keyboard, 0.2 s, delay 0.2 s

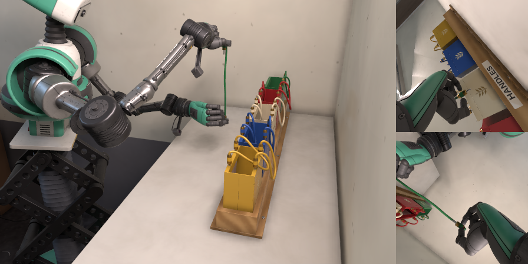R 87 243 1180, 81 18 56, -59 15 79, 0, tips 18 36 106, 19 56 108, 6 45 63, -10 43 56, -22 42 51. L 102 498 1190, 99 4 15, -15 3 99, 10, tips 17 -29 106, 17 -65 108, 7 -43 74, -10 -40 66, -22 -39 59. Base. Camera 641, 0 42 91, 100 1 0

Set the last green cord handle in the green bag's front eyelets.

L> x9 index 0 4 0
